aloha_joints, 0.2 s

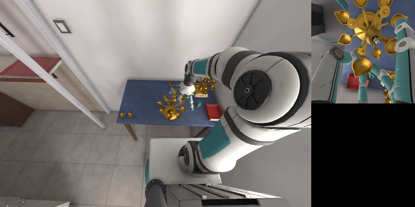R joints 2 1 128 0 51 43, 445 -11 256, 0 0 -100, 70 -71 0, 33, tips 0 -26 146, 93 -30 144, 14 19 146, -14 19 146, -100 -32 140. Torso joints 692. Base. Camera 12 186 846, 55 -1 -84, -1 -100 0
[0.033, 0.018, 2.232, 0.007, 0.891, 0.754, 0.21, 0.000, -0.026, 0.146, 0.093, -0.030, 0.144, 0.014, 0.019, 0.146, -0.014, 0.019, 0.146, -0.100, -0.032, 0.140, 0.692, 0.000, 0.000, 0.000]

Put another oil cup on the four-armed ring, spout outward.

[0.033, 0.024, 2.236, 0.006, 0.880, 0.754, 0.12, 0.000, -0.016, 0.142, 0.093, -0.030, 0.144, 0.008, 0.012, 0.142, -0.009, 0.012, 0.142, -0.099, -0.032, 0.141, 0.692, 0.000, 0.000, 0.000]
